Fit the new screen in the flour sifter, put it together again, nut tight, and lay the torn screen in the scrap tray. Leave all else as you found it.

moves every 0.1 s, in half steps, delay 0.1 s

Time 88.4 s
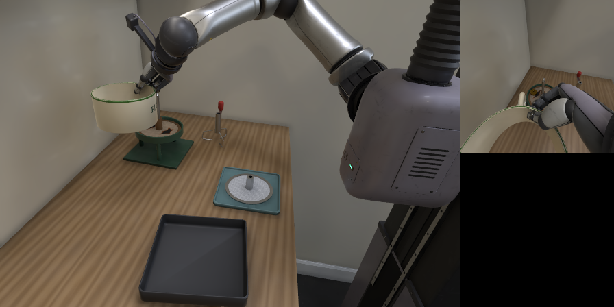C531 R452562416429571496520526594000t511533603i517542604m505544605r491536547e534508440

R440548338498450501500
R441548340498452501500
R441546344498452501500
R447546353498454501500
R451554369498460501500
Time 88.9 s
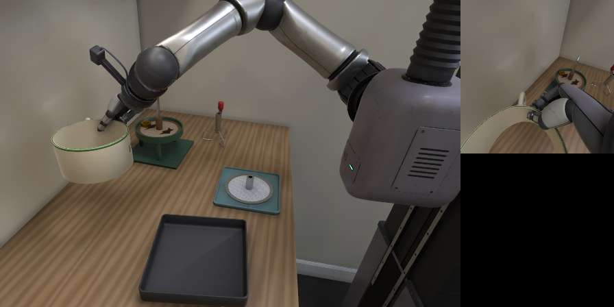C531 R440572385435571473489526596000t511533603i517542604m505544605r491536547e522514424

R460568390498466501500
R471588421500476500500
R483606449500484500500
R491622475
R498626489
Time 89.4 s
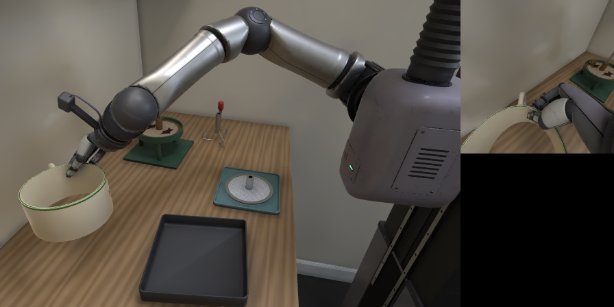C531 R433586365442571460469527591000t511533603i517542604m505544605r491536547e515525411

R501606497499498503500
R502578499
R504546499
R504526499
R503512501
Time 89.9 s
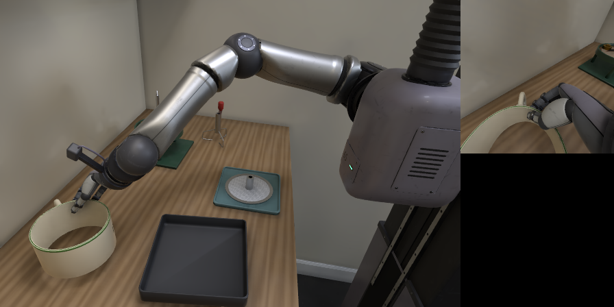C531 R432605363443571459467526591000t511533603i517542604m505544605r491536547e512535407

hold
hold
Rt505528485i500490495m499483490
R502498499499500498500
hold
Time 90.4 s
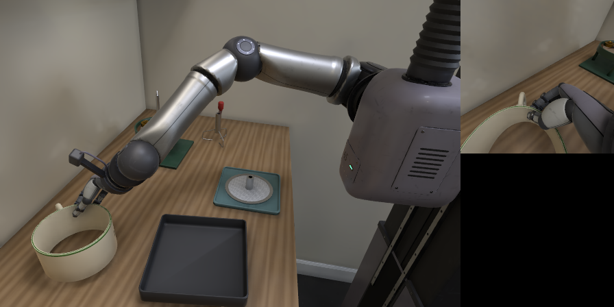C531 R432607363442571459467526591000t511533603i517542604m505544605r491536547e512536407

hold
hold
R502506499503500505500
R502514499507500510500i500491496
R502522499507500510500
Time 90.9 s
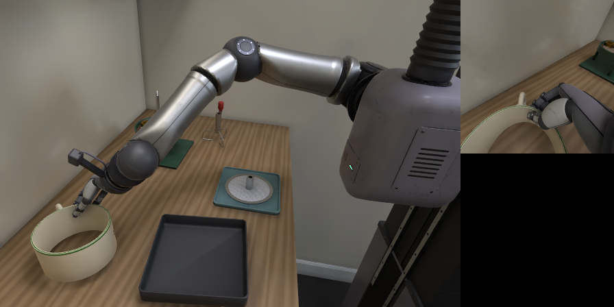C531 R432607363443571459467526591000t511533603i517542604m505544605r491536547e512537407

R501522497506500508500i499493496
R502516499i498496498m499483489
R502508499502500503500
Ri498493497
hold
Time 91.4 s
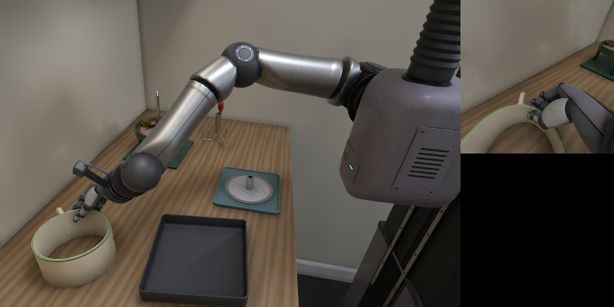C531 R432611363439569461466521592000t511533603i519542604m505544605r491536547e511539405

R502502499
hold
R502498499
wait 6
Rm498482488
Rt504526487m499483489
Rt502513495i499497499m499491495
Rt500499500i500501500m500500501
Rt500499500i500502500m501502500
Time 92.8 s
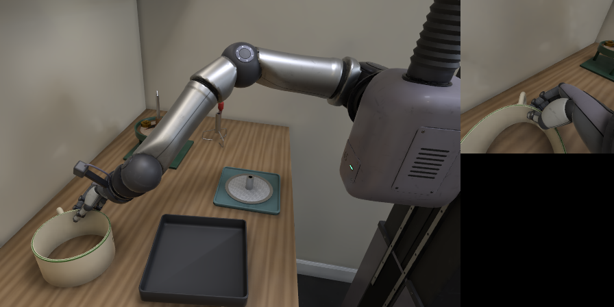C531 R432611363439569462466521592000t512533604i519543604m505544605r491536547e511539404

Rt500498500i500503500m501503500
Rt500498499i500504500m500504499
Rt501492500i500510501m500511500r500499502
Rt501484500i501516501m500516500r500499504
Rt501488501i501514501r500499504
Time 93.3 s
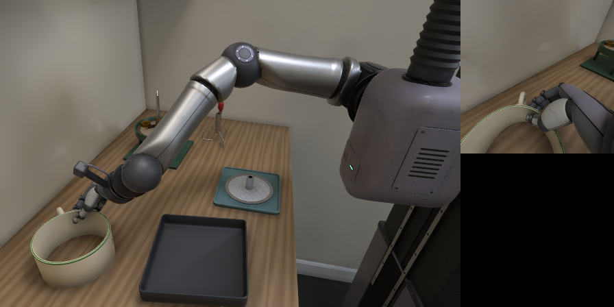C531 R432611363439569462466521592008t512528604i519548605m505549605r491536547e511539405

Rr500499505
Ri500504500r500499504
Rr500499504
Rr500500502
R506488501
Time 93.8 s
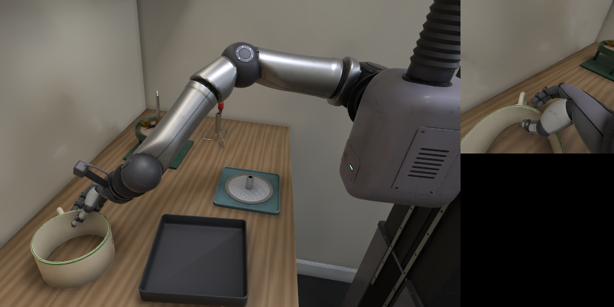C531 R432611363439569461466521592034t512516605i520562605m505562605r492534555e511539405

R509472503
R516444509
R523414513
R533394524
R542386537503500501500
